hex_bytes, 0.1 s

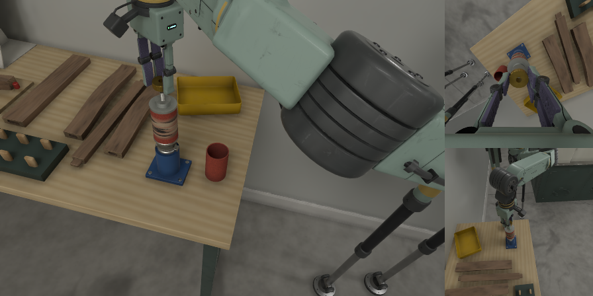R -93 338 478, 0 100 0, -70 0 71, 33. Base. Camera 625, 6 74 67, 100 -8 0

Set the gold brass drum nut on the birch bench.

7968177C27FE7FD85BFF5800800800
